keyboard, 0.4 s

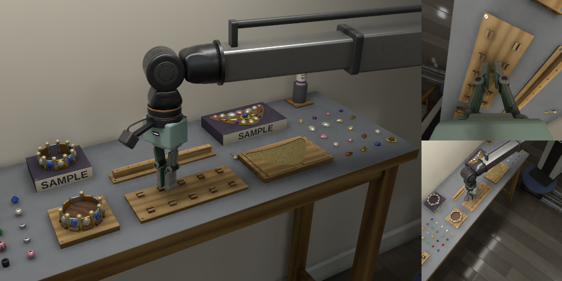R -87 539 779, -1 99 -11, -80 6 60, 7. Base. Camera 1447, 0 50 87, 100 0 0

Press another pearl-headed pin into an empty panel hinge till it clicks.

> a69 r24 s19 k29 q10 j9 x7
